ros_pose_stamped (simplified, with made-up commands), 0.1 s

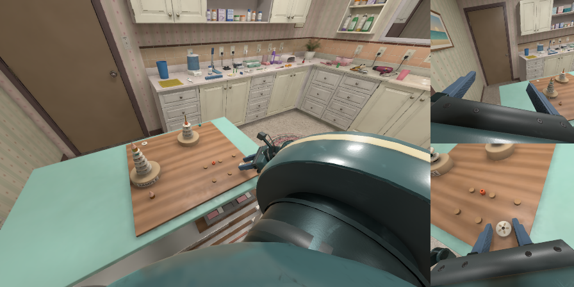R 311 -433 899, 69 23 -69, 31 -95 0, 43. L 338 367 1315, 93 -35 -7, -35 -86 -38, 110. Base. Head -43 40. Camera 91 -58 1361, 56 -52 -64, -68 -73 0
right_pose: {position: {x: 0.3115, y: -0.4331, z: 0.8989}, orientation: {x: -0.908, y: -0.146, z: -0.388, w: 0.065}}
right_gripper: {position: 0.0430}
left_pose: {position: {x: 0.3379, y: 0.3675, z: 1.3150}, orientation: {x: -0.681, y: 0.268, z: -0.682, w: 0.009}}
left_gripper: {position: 0.1100}
base: {forward: 0.0000, left: 0.0000, turn_left: 0.000}
head: {pan: -0.752, tilt: 0.698}

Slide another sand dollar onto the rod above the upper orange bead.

right_pose: {position: {x: 0.3115, y: -0.4335, z: 0.8940}, orientation: {x: -0.908, y: -0.146, z: -0.388, w: 0.064}}
left_pose: {position: {x: 0.3376, y: 0.3672, z: 1.3150}, orientation: {x: -0.680, y: 0.268, z: -0.682, w: 0.009}}
base: {forward: -0.0001, left: -0.0001, turn_left: 0.000}
